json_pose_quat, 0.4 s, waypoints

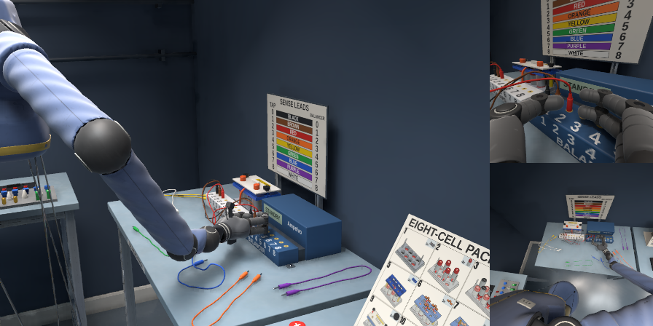R 765 -404 87, 85 53 -7, 53 -85 1, 23, tips 0 -23 158, 15 22 160, -15 22 160. Base. Camera 90 -1854 690, 39 89 -25, 91 -41 -2
{"arm": {"position": [0.765, -0.404, 0.087], "rotation": [0.186, -0.701, -0.204, -0.657], "gripper": 0.023, "thumb": [0.000, -0.023, 0.158], "index": [0.015, 0.022, 0.160], "middle": [-0.015, 0.022, 0.160]}, "base": [0.000, 0.000, 0.000]}

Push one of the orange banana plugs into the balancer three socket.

{"arm": {"position": [0.721, -0.448, 0.134], "rotation": [0.038, -0.729, -0.375, -0.572], "thumb": [0.000, -0.024, 0.159]}, "base": [0.000, 0.001, 0.001]}
